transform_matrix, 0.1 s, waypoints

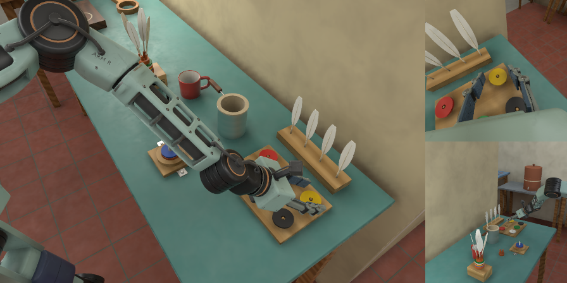R 703 288 49, 73 26 -63, 34 -94 0, 64. Base. Camera 504 -118 693, -5 65 -75, 100 7 0
matrix: 0.593 0.340 0.729 0.703 0.217 -0.940 0.262 0.288 0.775 0.003 -0.632 0.049; gripper: 0.064
base: 0.000 0.000 0.000

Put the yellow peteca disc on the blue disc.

matrix: 0.585 0.349 0.732 0.704 0.227 -0.937 0.266 0.288 0.779 0.011 -0.627 0.043
